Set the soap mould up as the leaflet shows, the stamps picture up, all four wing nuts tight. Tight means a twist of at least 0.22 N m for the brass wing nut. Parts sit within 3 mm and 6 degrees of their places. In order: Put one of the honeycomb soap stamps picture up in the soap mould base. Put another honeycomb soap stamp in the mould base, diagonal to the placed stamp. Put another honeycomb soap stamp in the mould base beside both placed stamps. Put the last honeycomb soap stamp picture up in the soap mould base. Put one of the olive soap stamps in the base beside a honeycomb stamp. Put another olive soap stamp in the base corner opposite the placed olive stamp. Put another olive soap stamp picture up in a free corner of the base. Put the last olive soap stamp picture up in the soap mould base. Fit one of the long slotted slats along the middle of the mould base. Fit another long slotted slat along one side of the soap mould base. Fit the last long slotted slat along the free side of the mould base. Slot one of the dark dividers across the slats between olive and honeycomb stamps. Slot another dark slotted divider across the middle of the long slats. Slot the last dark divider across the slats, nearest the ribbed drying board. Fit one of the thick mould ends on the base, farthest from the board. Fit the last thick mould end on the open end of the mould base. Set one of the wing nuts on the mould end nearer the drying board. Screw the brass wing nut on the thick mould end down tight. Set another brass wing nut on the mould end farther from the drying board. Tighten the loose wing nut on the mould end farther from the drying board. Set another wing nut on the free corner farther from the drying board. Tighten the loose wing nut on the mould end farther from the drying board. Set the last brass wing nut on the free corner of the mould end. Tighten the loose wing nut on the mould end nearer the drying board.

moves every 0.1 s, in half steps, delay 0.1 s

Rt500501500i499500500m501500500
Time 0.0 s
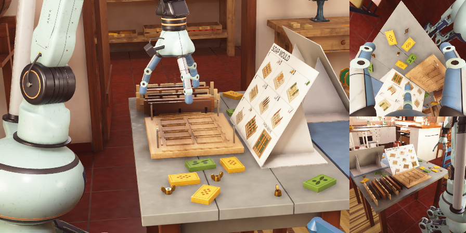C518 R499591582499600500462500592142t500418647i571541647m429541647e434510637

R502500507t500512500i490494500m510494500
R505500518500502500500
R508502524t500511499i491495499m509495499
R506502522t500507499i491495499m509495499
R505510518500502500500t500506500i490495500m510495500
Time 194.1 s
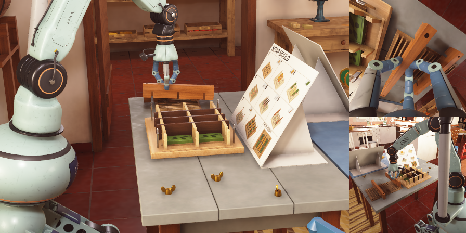C518 R488628734500600500493500600010t500480646i505508641m494508642e436517684

hold
R501480496
R503460489
R503452470i486487488
R507454449500498497500
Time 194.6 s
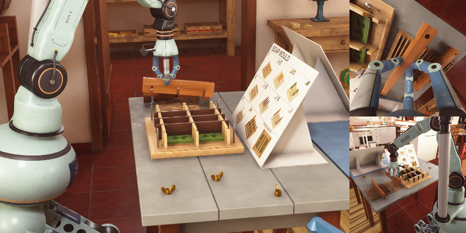C518 R488622732500600500493500600010t500480646i505508641m494508642e434516682

R512460423
R513470402499498499500
R517478384498498496500
R519484375498498496500
R519490369498498496500
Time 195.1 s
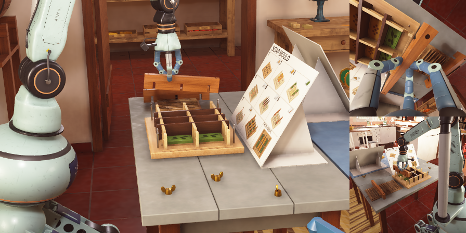C518 R492614707503600500491500600010t500480646i505508641m494508642e424510670

R518494368497496494500
R518498365
R519502367496498496500
R521504368497498494500
R521506368497498494500
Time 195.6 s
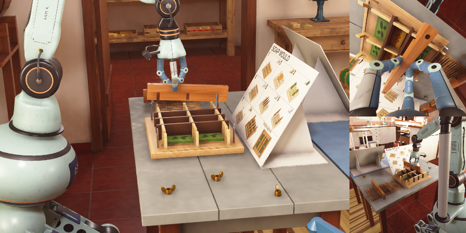C518 R497613671506600500488500599010t500480646i505508641m494508642e417508665

R519512378496498496500
R516516393496498496500
R513522416
R510526438
R506526464
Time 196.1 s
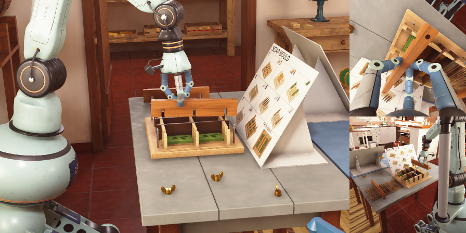C518 R500617643508600500487501599010t500480646i505508641m494508642e422509663

R504522484
R500514494
R499504499499500499500
hold
hold
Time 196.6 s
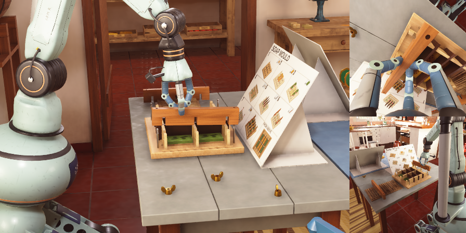C518 R501621640509600499487502599010t500480646i505508641m494508642e426510661

hold
R500500500498500496500
R499504499498500490500
R496506499498500490500
R497506500
R500506500
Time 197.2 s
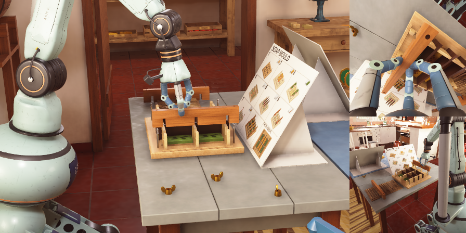C518 R501622640514599498487504599010t500480646i505508641m494508642e424510662

R501508499
R500510500
R500510500
R500510500
R500510500
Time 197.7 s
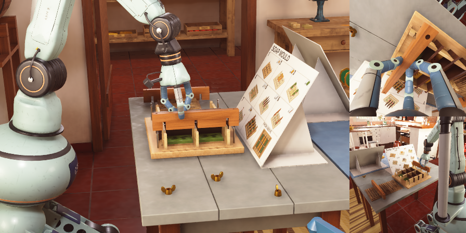C518 R501625640514599498487504599010t500480646i505508641m494508642e426510662

R500510500
R500510500
R500508500
R500508500
R500510500
